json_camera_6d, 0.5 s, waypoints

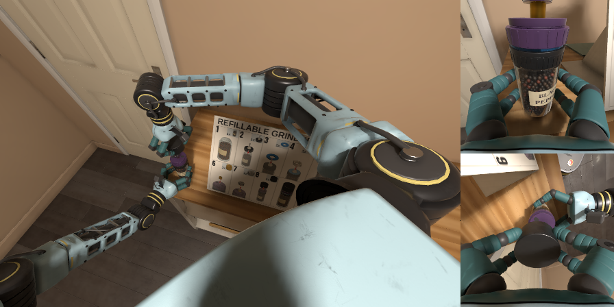R -183 -23 602, 0 54 84, -62 66 -42, 38, tips 19 -27 112, 19 27 114, -19 29 114, -19 -29 114. L -189 60 708, 44 -64 63, 89 38 -24, 49, tips 19 32 131, 19 -33 131, -19 -34 131, -19 33 131. Base. Head -35 57. Camera 1555, 0 -55 -84
{"right": {"position": [-0.183, -0.023, 0.602], "rotation": [0.784, 0.520, -0.341, -0.621, 0.659, -0.425], "gripper": 0.038, "thumb": [0.019, -0.027, 0.112], "index": [0.019, 0.027, 0.114], "middle": [-0.019, 0.029, 0.114], "ring": [-0.019, -0.029, 0.114]}, "left": {"position": [-0.189, 0.060, 0.708], "rotation": [0.081, -0.665, -0.742, 0.895, 0.377, -0.240], "gripper": 0.049, "thumb": [0.019, 0.032, 0.131], "index": [0.019, -0.033, 0.131], "middle": [-0.019, -0.034, 0.131], "ring": [-0.019, 0.033, 0.131]}, "base": [0.000, 0.000, 0.000], "head": [-0.605, 0.992]}

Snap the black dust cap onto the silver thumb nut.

{"right": {"position": [-0.190, -0.009, 0.607], "rotation": [0.790, 0.515, -0.333, -0.613, 0.661, -0.432], "gripper": 0.023, "thumb": [0.019, -0.010, 0.104], "index": [0.019, -0.001, 0.095], "middle": [-0.019, -0.002, 0.091], "ring": [-0.019, 0.001, 0.093]}, "left": {"position": [-0.189, 0.061, 0.709], "rotation": [0.078, -0.666, -0.742, 0.895, 0.375, -0.243], "gripper": 0.034, "thumb": [0.019, 0.000, 0.120], "index": [0.017, 0.017, 0.105], "middle": [-0.021, 0.017, 0.105], "ring": [-0.021, -0.017, 0.102]}, "base": [0.000, 0.000, 0.000], "head": [-0.603, 0.991]}
